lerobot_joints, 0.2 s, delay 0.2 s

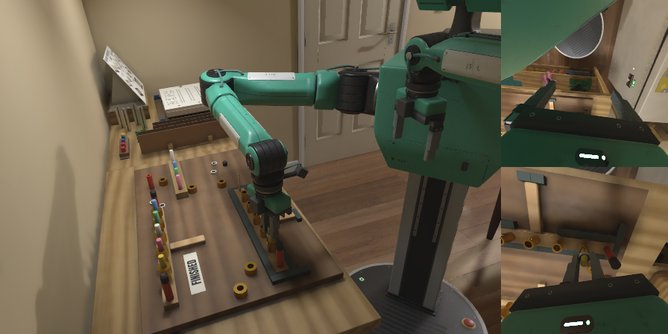R joints 100 60 -106 120 -90 81 -102, 492 -284 106, 0 -1 -100, 31 95 0, 20. L joints 113 7 -76 129 119 -88 82, 247 -38 294, -1 0 -100, 67 74 -1, 110. Torso joints 622. Base. Camera 1042 103 678, -68 -54 -50, -58 81 -8
{"right_j1.pos": 100.0, "right_j2.pos": 59.9, "right_j3.pos": -106.2, "right_j4.pos": 120.2, "right_j5.pos": -90.0, "right_j6.pos": 81.1, "right_j7.pos": -102.0, "right_grip.pos": 18, "left_j1.pos": 113.2, "left_j2.pos": 7.5, "left_j3.pos": -75.7, "left_j4.pos": 128.6, "left_j5.pos": 118.7, "left_j6.pos": -88.1, "left_j7.pos": 81.7, "left_grip.pos": 100, "t1.pos": 622.0, "forward.pos": 0.0, "left.pos": 0.0, "turn_left.pos": 0.0}

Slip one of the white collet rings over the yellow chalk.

{"right_j1.pos": 97.8, "right_j2.pos": 59.6, "right_j3.pos": -106.9, "right_j4.pos": 119.9, "right_j5.pos": -92.3, "right_j6.pos": 79.3, "right_j7.pos": -101.7, "right_grip.pos": 15, "left_j1.pos": 113.2, "left_j2.pos": 7.5, "left_j3.pos": -75.7, "left_j4.pos": 128.6, "left_j5.pos": 118.7, "left_j6.pos": -88.1, "left_j7.pos": 81.7, "left_grip.pos": 100, "t1.pos": 622.0, "forward.pos": 0.0, "left.pos": 0.0, "turn_left.pos": 0.0}
